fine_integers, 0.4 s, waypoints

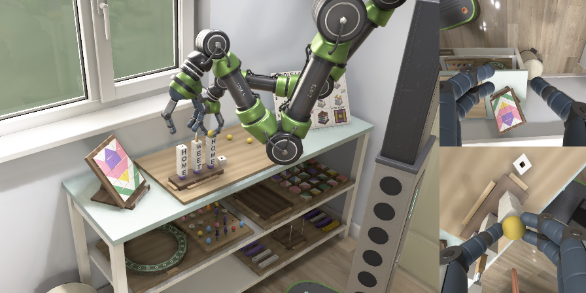R 612 -26 210, -8 -4 -100, -89 -45 9, 18, tips 0 -18 145, 12 17 146, -12 17 146. L 386 449 498, 6 4 -100, 39 92 6, 43, tips 0 30 146, 12 -30 146, -12 -29 146. Base. Camera -298 1341 1075, 47 -74 -49, -84 -55 3
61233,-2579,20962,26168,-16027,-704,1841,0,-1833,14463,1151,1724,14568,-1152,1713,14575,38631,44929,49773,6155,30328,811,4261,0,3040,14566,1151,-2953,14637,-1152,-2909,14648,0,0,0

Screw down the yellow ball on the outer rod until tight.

61266,-2609,21020,26256,-15812,-668,576,0,-1939,14414,1152,1733,14573,-1152,1721,14577,38617,44955,49769,6154,30323,827,4281,0,3033,14571,1152,-2910,14630,-1151,-2842,14642,4,-1,1
